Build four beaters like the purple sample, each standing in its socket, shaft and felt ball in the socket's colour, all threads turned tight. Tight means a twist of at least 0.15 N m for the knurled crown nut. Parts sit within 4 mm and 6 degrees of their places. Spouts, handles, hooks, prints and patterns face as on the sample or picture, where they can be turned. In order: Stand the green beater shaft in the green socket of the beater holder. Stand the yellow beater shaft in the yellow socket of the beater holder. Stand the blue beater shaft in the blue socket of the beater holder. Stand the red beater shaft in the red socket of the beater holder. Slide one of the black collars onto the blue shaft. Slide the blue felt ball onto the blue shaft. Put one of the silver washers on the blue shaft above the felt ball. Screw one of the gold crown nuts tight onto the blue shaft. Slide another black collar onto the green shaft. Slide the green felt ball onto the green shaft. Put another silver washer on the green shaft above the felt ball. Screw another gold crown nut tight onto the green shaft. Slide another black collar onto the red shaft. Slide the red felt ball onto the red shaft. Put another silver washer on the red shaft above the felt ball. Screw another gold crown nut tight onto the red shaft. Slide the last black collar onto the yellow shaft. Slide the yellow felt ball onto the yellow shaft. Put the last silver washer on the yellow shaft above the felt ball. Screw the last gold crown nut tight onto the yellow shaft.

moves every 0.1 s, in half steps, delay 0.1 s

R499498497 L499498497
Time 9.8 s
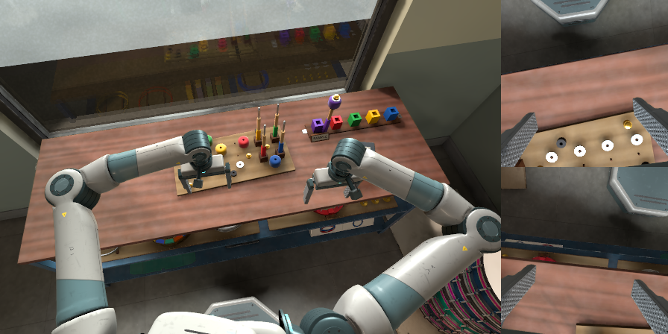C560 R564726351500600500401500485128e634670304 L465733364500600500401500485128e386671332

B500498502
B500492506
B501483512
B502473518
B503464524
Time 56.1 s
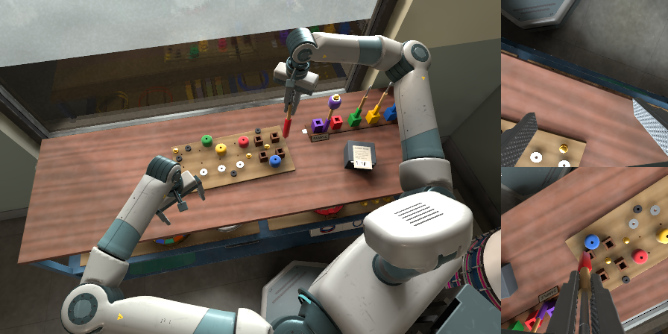C560 R540694421499600501409499543015e626647424 L446733344500600500422500437128e418673264

R634432500499466497500e613466470
R638452515498468499500e620484469
R641474529498468499500e622504470
R635502544500468500500e616528474
R630524557500468500500e606550478
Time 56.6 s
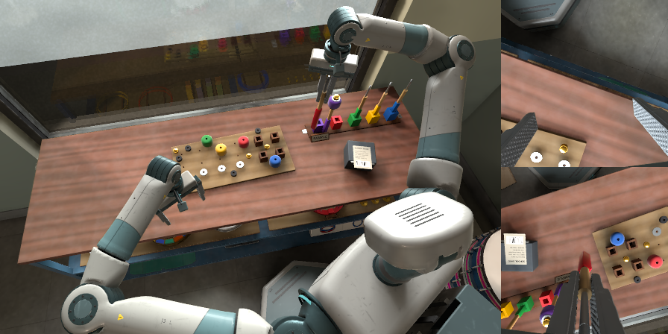C560 R569684424499600500402499519015e650643418 L446733344500600500422500437128e418673264

R617548567501468498500e591564483
R605564577501468498500e578564484
R590578582501468498500e564562485
R579586586501468498500e553558487
R568592588501468498500e541556491
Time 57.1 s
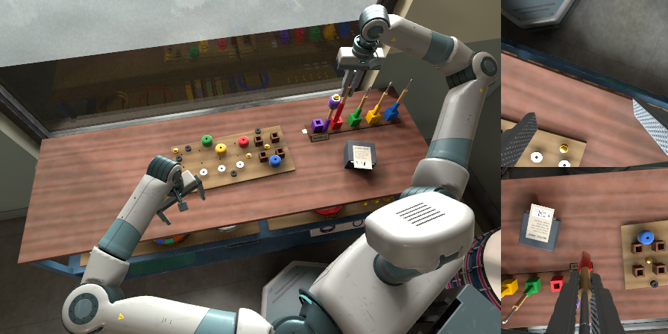C560 R588695437499600499400499499015e667656414 L446733344500600500422500437128e418673264

R560596591503468499500e531550493
R551600592503466499500e521542496
R547604592502466501500
R540606594502466501500
R533606593502468501500
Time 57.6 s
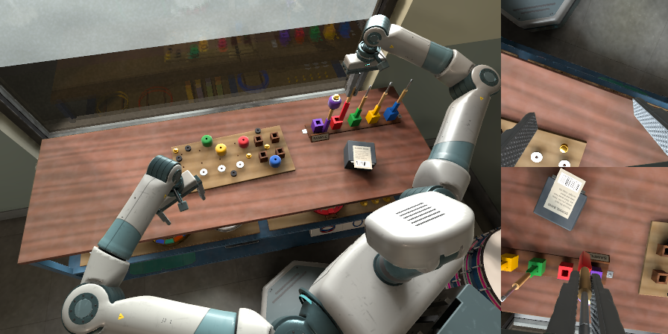C560 R600715455500600499403499476015e672665413 L446733344500600500422500437128e418673264

R527602593503468499500
R522594589503468499500
R517576574503468499500
R512554557502470501500
R506528533504478502500
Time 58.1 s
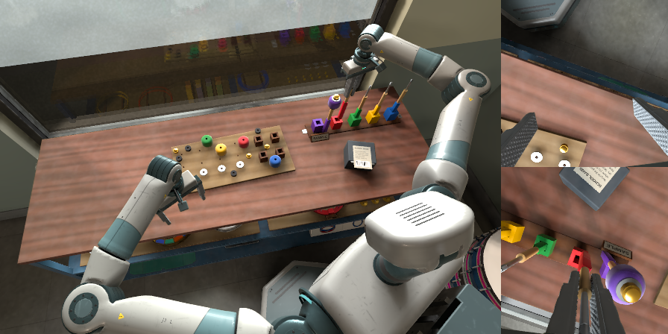C560 R605734473500600499410499456015e668670416 L446733345500600500422500437128e418673264

R502510516
R500500504503494499500
hold
hold
R499498497500500500500
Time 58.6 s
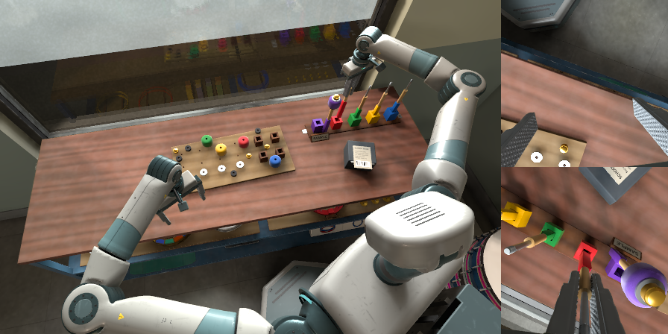C560 R606737476500600500414500448015e667670416 L446733344500600500422500437128e418673264

R498504495
R498514495500498500500
R496522494
R497526497
R497528497
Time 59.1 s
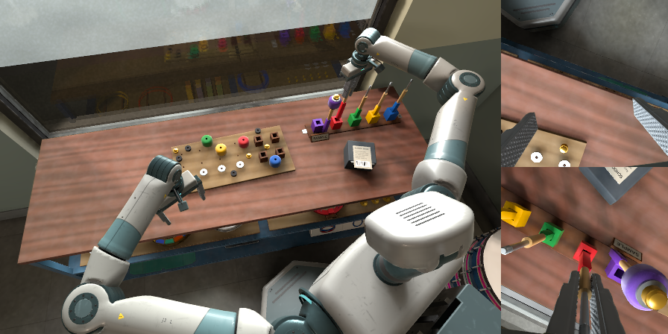C560 R605739476500600500415500448015e667671417 L446733344500600500422500437128e418673264

R499532497
R500542496
R500552496
R502554496
R501548498
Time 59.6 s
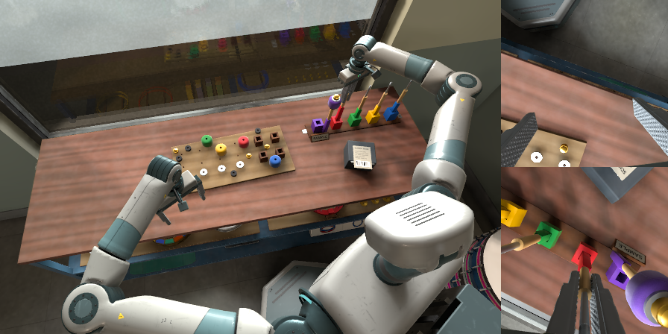C560 R605748476500600500415500448015e667674417 L446733344500600500422500437128e418673264

R501534498
R499522497
R499510497
R499504497
hold
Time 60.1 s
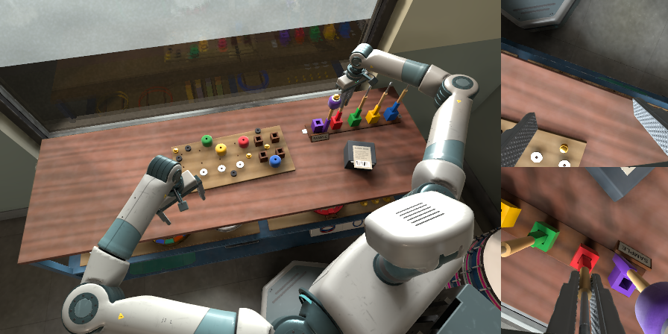C560 R605754476500600500415500448015e666676417 L446733344500600500422500437128e418673264

hold
R499500497500500500525
hold
hold
R502498496
hold
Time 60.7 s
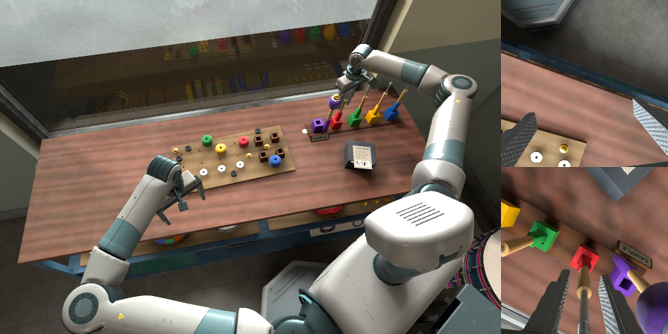C560 R605755476500600500415500448040e666676417 L446733344500600500422500437128e418673264

R502496496
hold
hold
hold
hold
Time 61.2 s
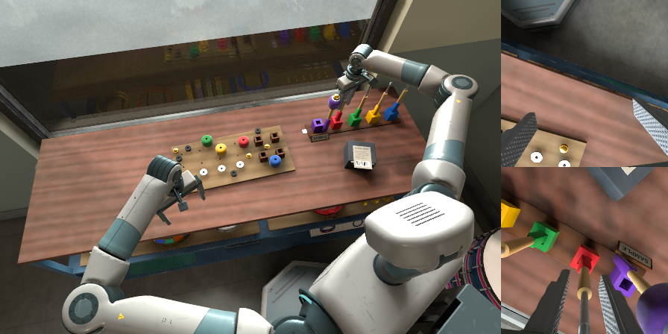C560 R605754476500600500415500448040e666676417 L446733344500600500422500437128e418673264

R498496495
hold
hold
R499496497
hold
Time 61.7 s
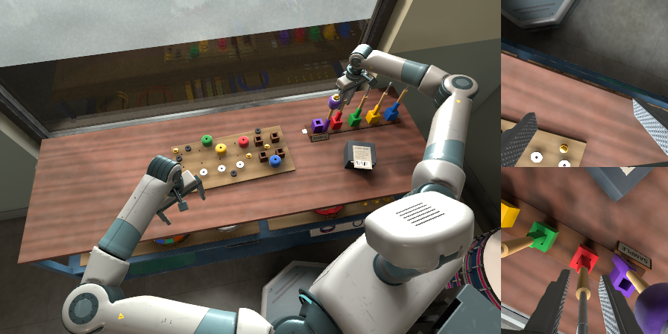C560 R605754476500600500415500448040e666676417 L446733344500600500422500437128e418673264

hold
R491482511500502500500
R479464526500504500500
R450444542502506501500
R423434546502508501505
R395440531500508500500e399472537
R374454507500508500500e392476536
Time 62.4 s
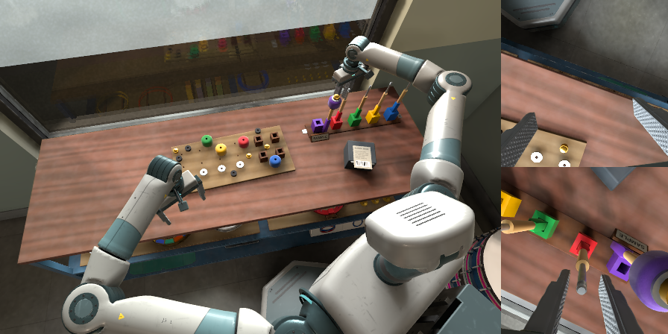C560 R597747483500600500413500451045e655673422 L446733344500600500422500437128e418673264

R364474479500508500500e397480531
R361490459502508501500
R363500444502508501500
R365508434502508501500
R370514428500508500500
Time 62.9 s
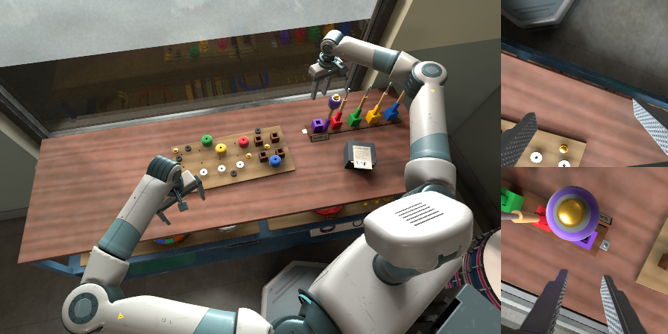C560 R568743477500600500410500456045e638670427 L446733344500600500422500437128e418673264

R372518422500508500500
R376522417
R379524414499506502500e410504509
R382526413499508502500
R385528412499508502500
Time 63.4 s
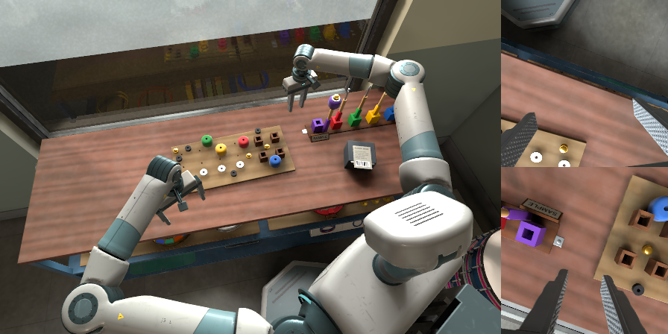C560 R545747463500600500408500460045e622671429 L446733344500600500422500437128e418673264

R384530408499508502500
R387532407500508500500
R390534404500508500500
R393536403500508500500
R393538403499508502500e400522485
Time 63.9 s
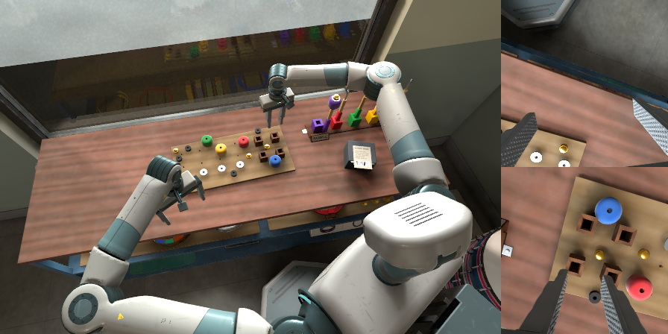C560 R523754445501600500406501465045e604674428 L446733344500600500422500437128e418673264

R395540401499508502500e395524481
R397544402e393524476
R400546401499506502500
R402552402499508502500
R404556403502508501500
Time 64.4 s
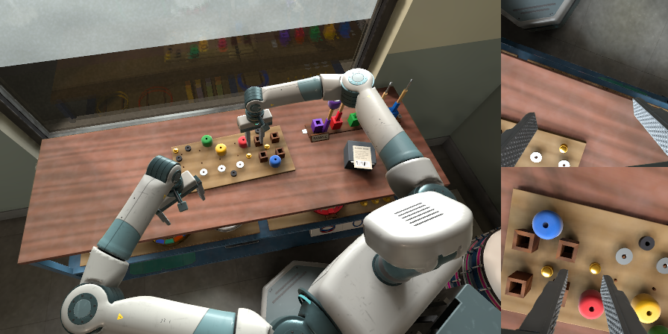C560 R500764424500600500404500470045e583678424 L446733344500600500422500437128e418673264

R407560410502508501500
R415562418502508501500
R431558435499508502500
R450548454499506502500
R471530475
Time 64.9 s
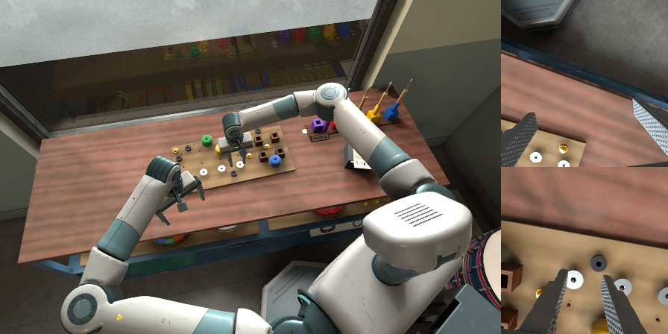C560 R484775410501600500403501476045e566686416 L445733344500600500422500437128e418673264

R487514488
hold
hold
hold
R503498499500502500500
R502502501
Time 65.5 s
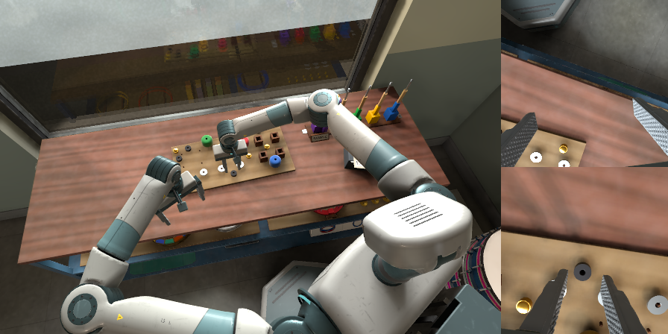C560 R481778408500600500403500477045e564688415 L446733344500600500422500437128e418673264

R504520502
R507540505
R507554505
R506554502
R503544499
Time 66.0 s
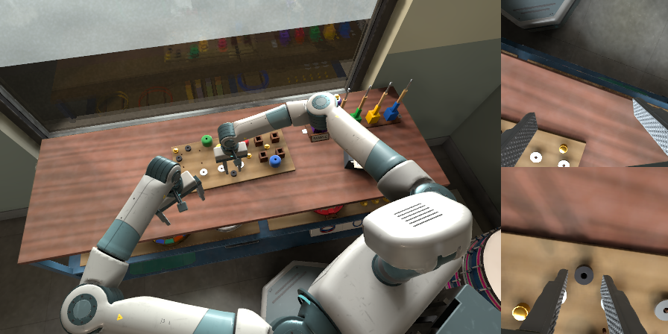C560 R482785409500600500403500477045e563692414 L446733344500600500422500437128e418673264

R503532499
R503520499
R503512499
hold
hold
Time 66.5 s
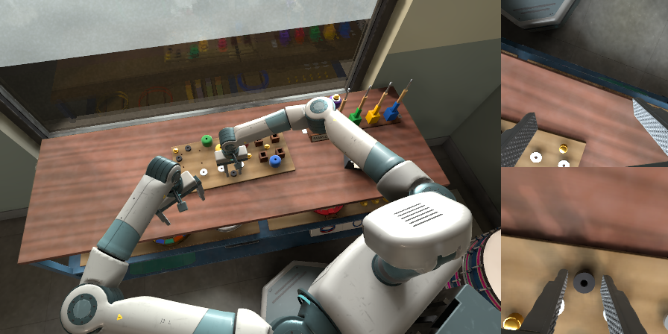C560 R482790409500600500403500477045e563695413 L446733344500600500422500437128e418673264

hold
R502498501500500500460
R502498501500500500460
R503498499500500500464
R503498499
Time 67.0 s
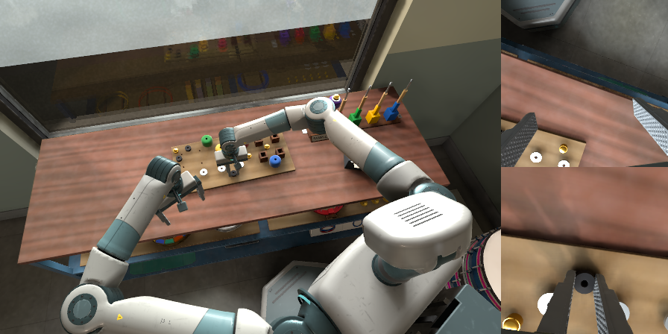C560 R482790409500600500403500477025e563695413 L446733344500600500422500437128e418673264

hold
hold
hold
hold
R504498502
R506500502
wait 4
R506476500
R514452502500502500500
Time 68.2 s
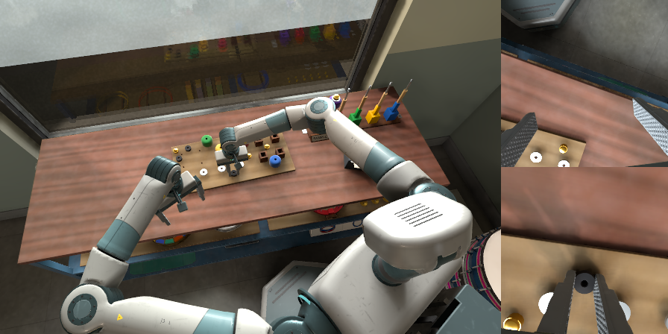C560 R482790409500600500403500477025e563695414 L445733344500600500422500437128e418673264

R540424508501504503500
R573412517499506502500e573440545
R604412525500506500500e597436552
R624418531498506499500
R633428534499508497500
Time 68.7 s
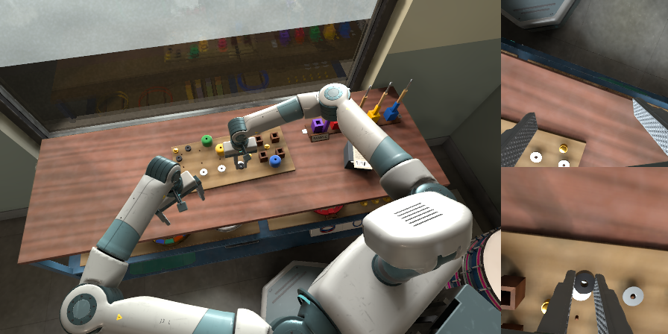C560 R495774412499600501402499480025e578684422 L446733344500600500422500437128e418673264

R636434536498508499500
R638440537498508499500
R640442537498506499500
R641446540499506497500
R641446542499508497500e636466510
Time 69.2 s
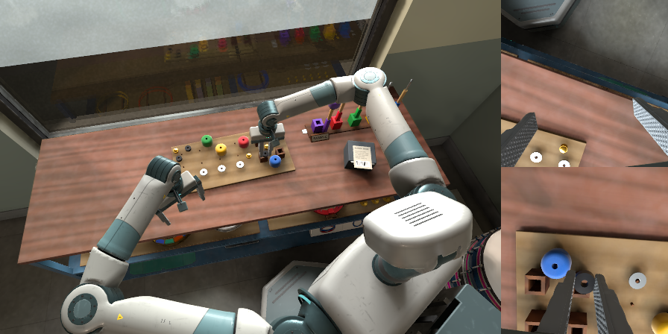C560 R522762420499600500401499485025e606676429 L446733344500600500422500437128e418673264

R640450544499508497500e633468502
R640450544501508498500
R640454544501508498500
R640454544
R641454546498506499500
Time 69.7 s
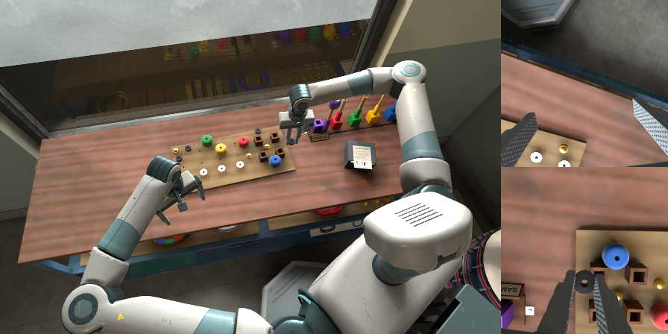C560 R550753429500600501400500491025e634671428 L446733344500600500422500437128e418673264

R640456548498506499500
R639456550498508499500e625494462
R638456549501508498500e616496459
R637458551501508498500e614496453
R637458551501508498500e604502451
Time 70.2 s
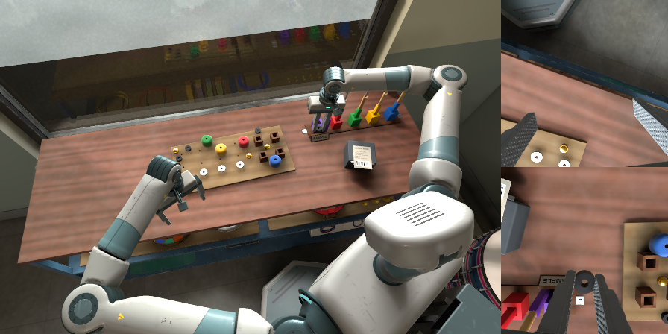C560 R577745439499600500400499495025e660670420 L446733344500600500422500437128e418673264

R638460554501508498500e598506449
R638460554501508498500e590506448
R637460556
R635462555501506498500
R635462555501506498500
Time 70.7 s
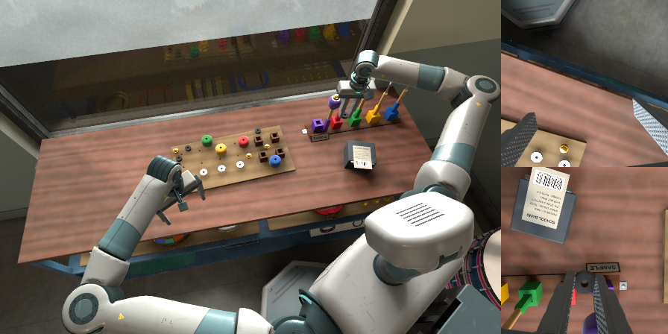C560 R604737450499600500400499500025e679672409 L446733344500600500422500437128e418673264

R636464557501508498500
R636464559501508498500
R635466561501508498500
R634466563501508498500
R634466563501508498500
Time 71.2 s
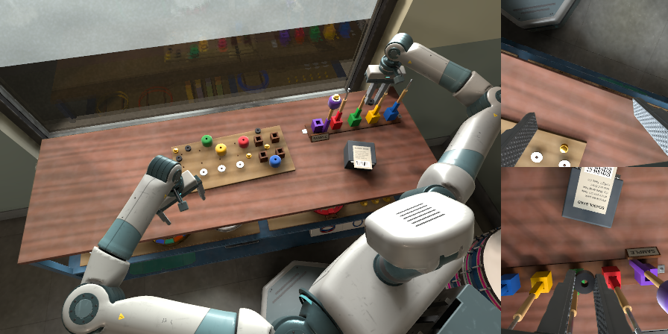C560 R631731463499600499400499505025e689675401 L446733344500600500422500437128e418673264

R633468565501508498500
R633470567501506498500
R631474570503506499500
R630478574503508499500
R625484575503508499500
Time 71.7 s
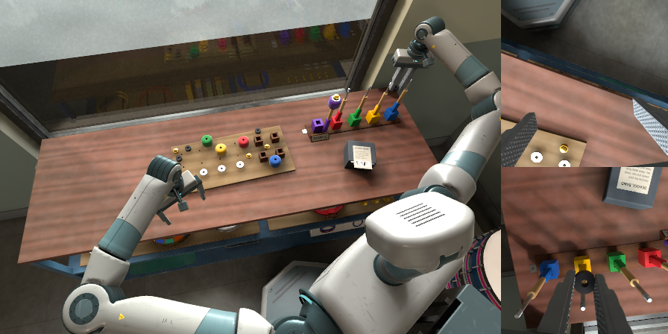C560 R657725476499600499400499510025e691675400 L446733344500600500422500437128e418673264

R617492573502508496500e461478532
R593500564502506496500e459474533
R568504551502506496500e459478531
R538502533
R519500516503504497500
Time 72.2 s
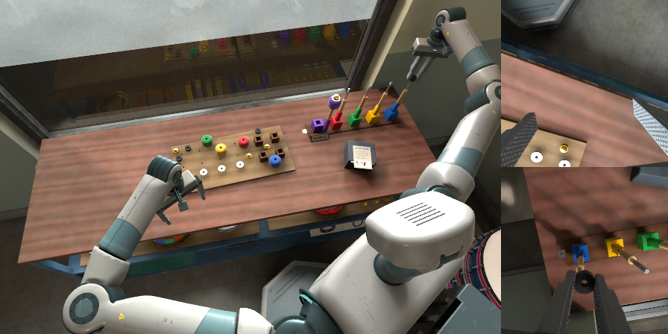C560 R675726488499600499401499514025e684671405 L446733344500600500422500437128e418673264

hold
hold
hold
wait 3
R496496494
R494496493
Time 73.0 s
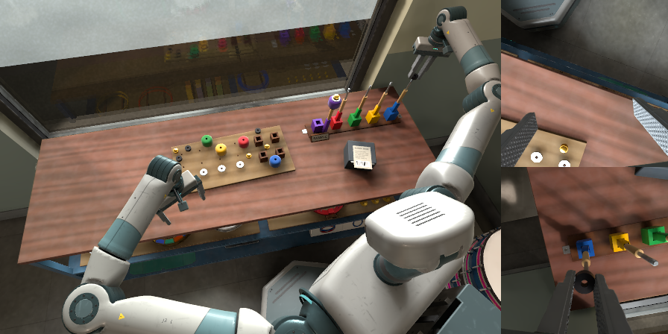C560 R676726490500600500401500515025e684671405 L446733344500600500422500437128e418673264

hold
R497496497
hold
hold
hold
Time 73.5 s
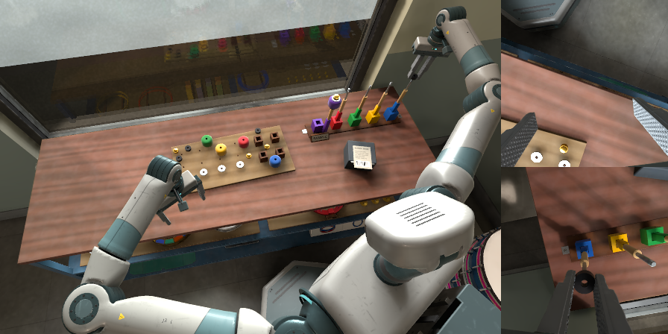C560 R676726489500600500401500515025e684671405 L446733344500600500422500437128e418673264

R500500496
R499504493
R499508493
R500510494
R500516496
R500524496
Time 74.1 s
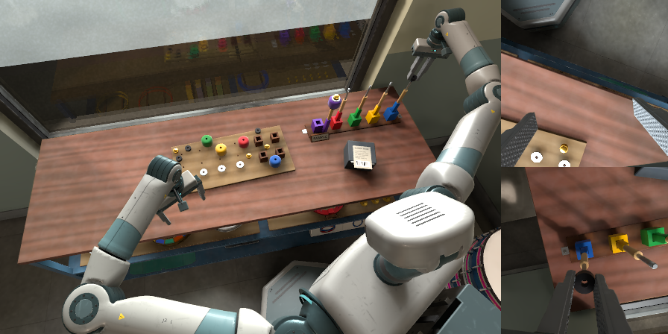C560 R676728489500600500401500515025e685672405 L446733344500600500422500437128e418673264

R500538496
R499552497
R499562497
R499562497
R502550496
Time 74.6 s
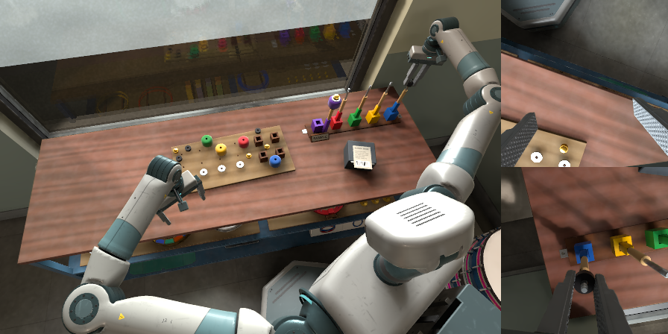C560 R675738489500600500401500515025e686674404 L446733344500600500422500437128e418673264

R500536496
R502522496
R500512496
hold
R499500497
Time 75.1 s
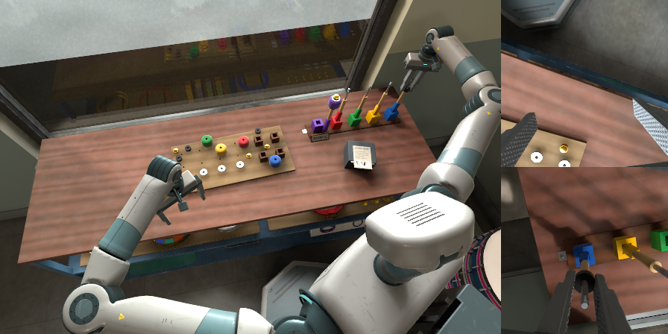C560 R675743489500600500401500515025e686676404 L446733344500600500422500437128e418673264

hold
hold
R501500498500500500519
hold
hold
hold
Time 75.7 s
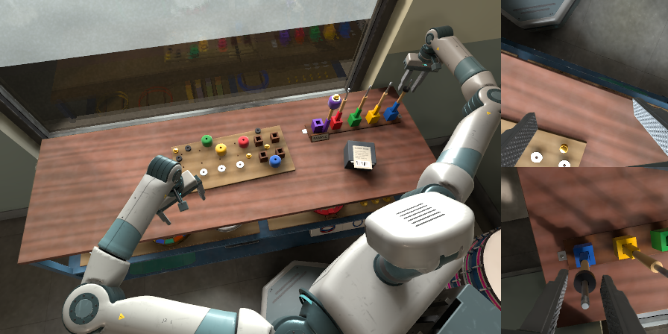C560 R676744489500600500401500515044e686676404 L446733344500600500422500437128e418673264

hold
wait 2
R500496496
hold
hold
R502496496
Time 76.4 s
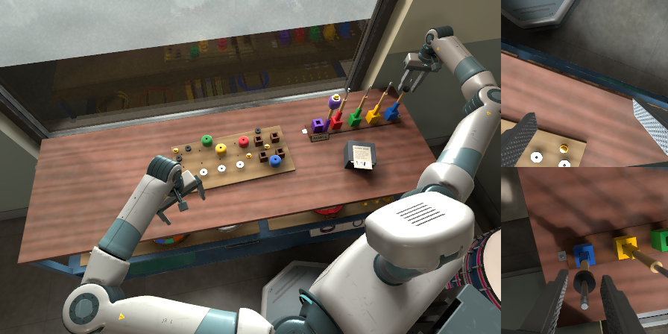C560 R676744489500600500401500515044e686676404 L446733344500600500422500437128e418673264

hold
hold
hold
R495494474500496500500
R488492450500494500500
R469494423500492500500
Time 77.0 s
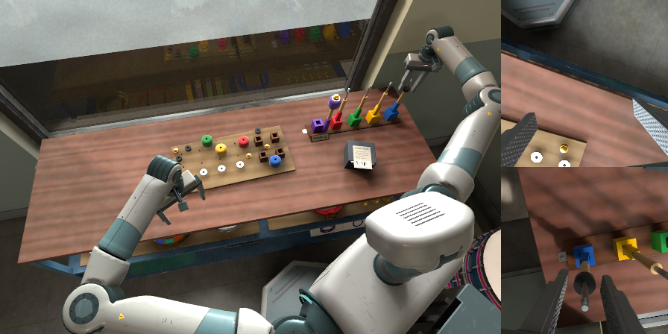C560 R675744486500600500401500514044e689676402 L446733345500600500422500437128e418673264

R443496408500492500524
R413504406500492500500
R393510413499492502500
R377516424499490502500
R371518430497490501500
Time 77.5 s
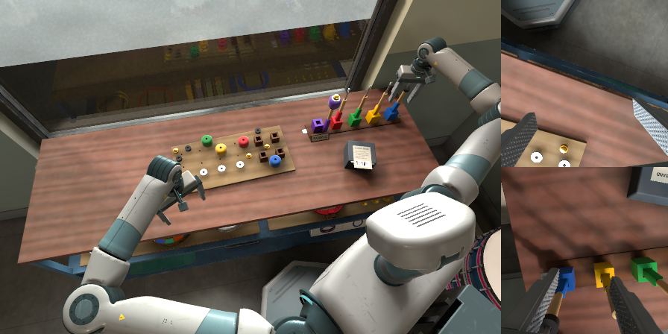C560 R659745470500600501400500509068e697679393 L446733344500600500422500437128e418673264

R367520435497490501500
R366522437497492501500
R364522441499492502500
R364522441499492502500
R363522444499490502500e450488549
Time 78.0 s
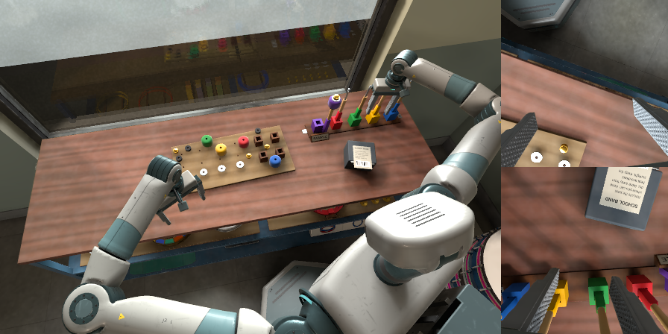C560 R633749459501600500400501503068e693678398 L446733344500600500422500437128e418673264

R363522444499490502500e442484552 Le503498503
R362524446499490502500
R364524447499492502500
R366524448499492502500
R366524448499492502500
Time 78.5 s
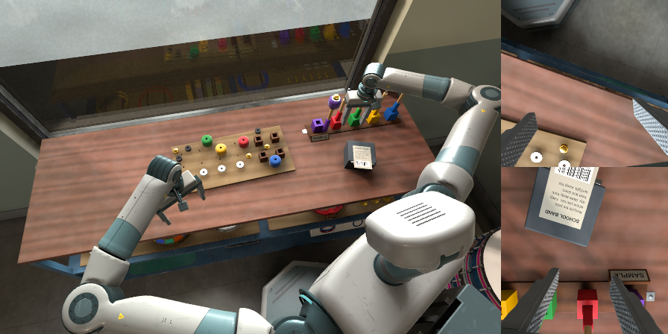C560 R606755449500600500400500496068e680676408 L446733344500600500422500437128e418673264

R366524448499490502500e402492562
R363524449499490502500e391492561
R363526449500490500500e383494560
R365528450500492500500e381496555
R364528451500492500500
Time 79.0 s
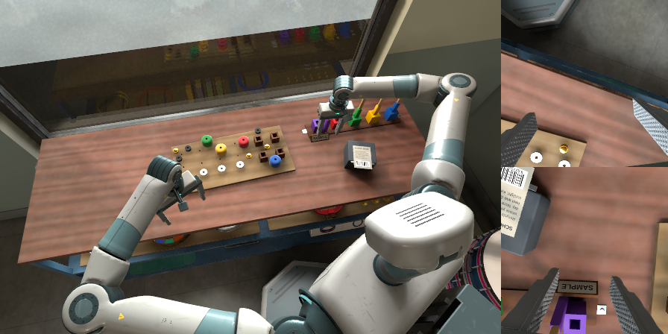C560 R579760439501600500401501490068e660675420 L446733344500600500422500437128e418673264

R367530450499492502500
R365532450499492502500
R366532452501492503500
R367534450501490503500
R368536453501490503500
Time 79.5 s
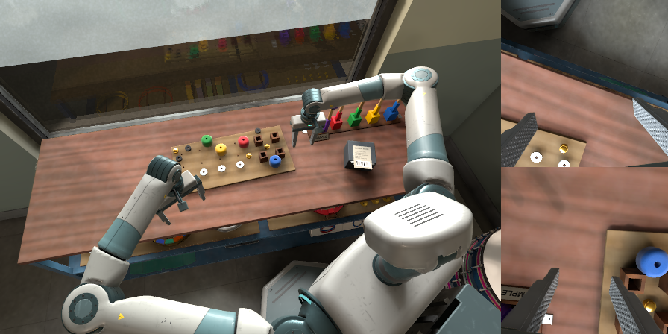C560 R552767430500600500401500485068e635677428 L446733344500600500422500437128e418673264

R374540453499490502500e364522512
R384542457500492500500
R407542462500492500500
R433534473502492501500
R464522483
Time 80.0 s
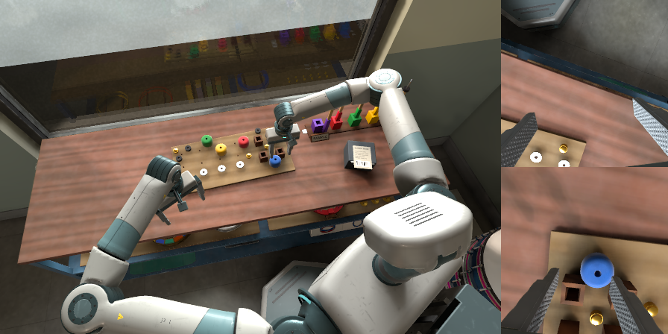C560 R531775423501600500402501479068e611681429 L446733344500600500422500437128e418673264

R484510491501496503500
hold
hold
hold
hold
hold
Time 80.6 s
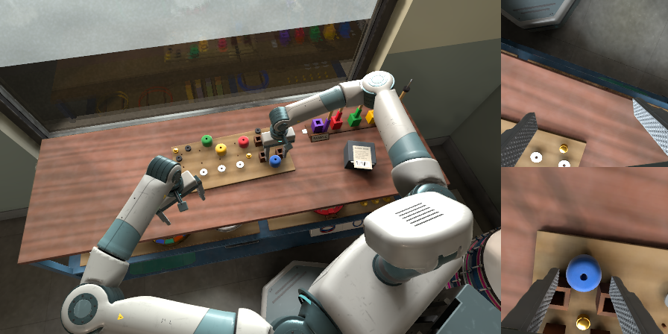C560 R529777422500600500403500477068e609682429 L446733344500600500422500437128e418673264

R502500501
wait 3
R503498499
hold
hold
R503518499
R503538499
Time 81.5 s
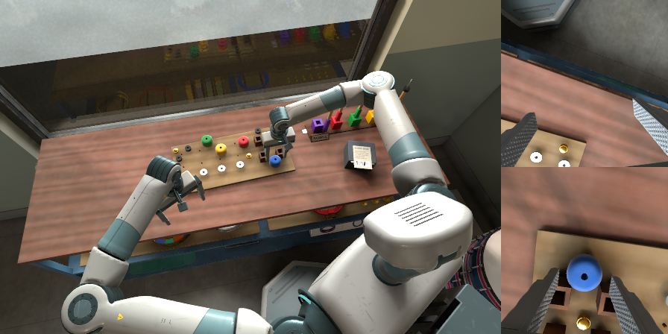C560 R529777422500600500403500477068e609683429 L446733344500600500422500437128e418673264

R503554499
R503554499
R501544498
R503532499
R501520498
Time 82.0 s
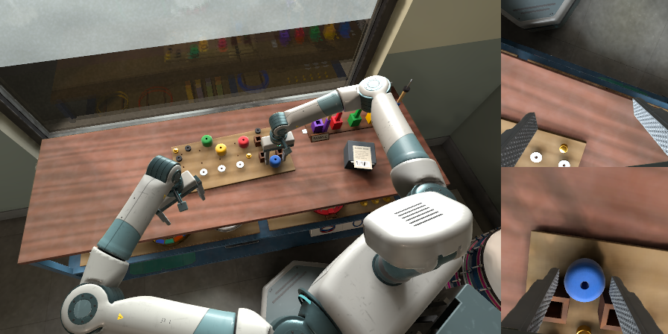C560 R529786422500600500403500477068e608688429 L446733344500600500422500437128e418673264

R503510499
R501506498
hold
hold
R501498498500500500478
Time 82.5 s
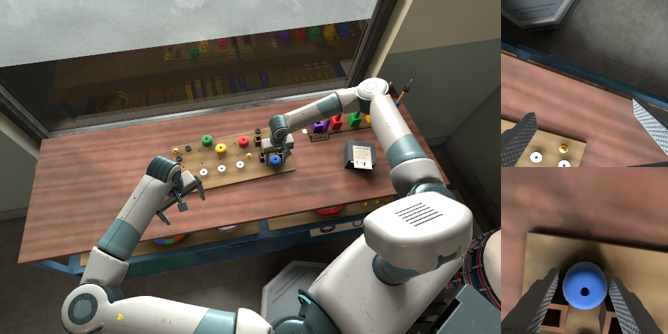C560 R529789422500600500403500477068e608689428 L446733344500600500422500437128e418673264

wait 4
R503498499500500500495
hold
hold
R505476498500502500500
R512454496
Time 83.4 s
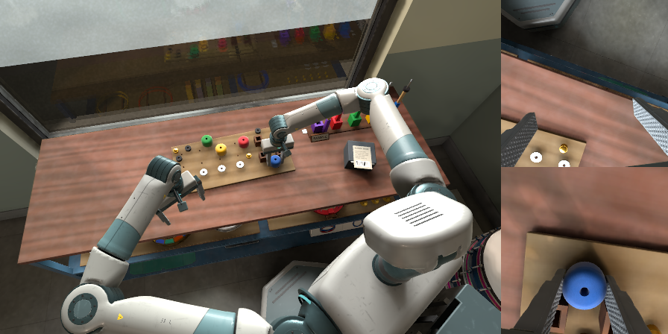C560 R529787422500600500403500477051e608689428 L446733344500600500422500437128e418673264

R539432490500504500500
R572422482500506500500e573450506
R601420474500508500500
R619424473498508499500
R628430476498508499500
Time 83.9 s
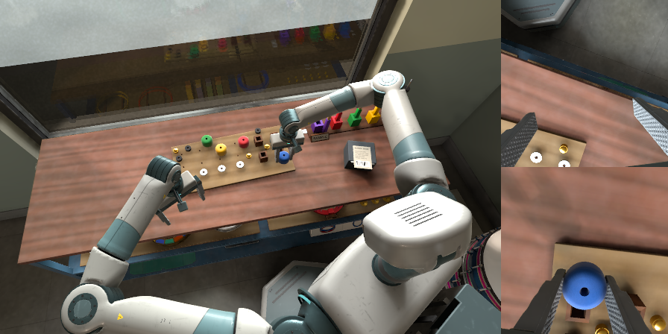C560 R542774419499600501402500481051e623680429 L446733344500600500422500437128e418673264

R630434482498508499500
R633438487498508499500
R635440492499508497500
R636442499499508497500
R636442505501508498500e642482448
